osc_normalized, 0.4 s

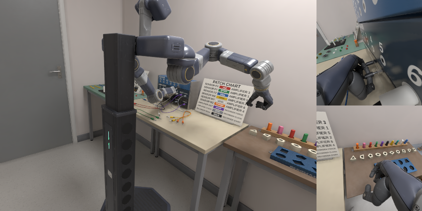R 419 -439 249, 11 42 -90, 81 -57 -17, 11, tips 17 29 106, 17 66 107, 6 43 74, -10 40 66, -22 39 60. L 666 420 32, 46 22 -86, -1 -97 -26, 1, tips 18 -35 105, 19 -58 108, 7 -45 63, -10 -43 56, -22 -42 50. Base. Camera -515 -715 496, 65 70 -30, 74 -67 6

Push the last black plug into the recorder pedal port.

[-0.002, 0.000, 0.001, 0.000, 0.000, 0.000, 0.77, 0.000, 0.000, 0.000, 0.000, 0.000, 0.000, 0.000, 0.000, 0.000, 0.000, 0.000, 0.000, 0.000, 0.000, 0.000, 0.058, -0.001, 0.004, 0.002, -0.060, -0.025, 1.00, 0.000, 0.000, 0.000, 0.000, 0.000, 0.000, 0.000, 0.000, 0.000, 0.000, 0.000, 0.000, 0.000, 0.000, 0.000, 0.000, 0.000, 0.000]
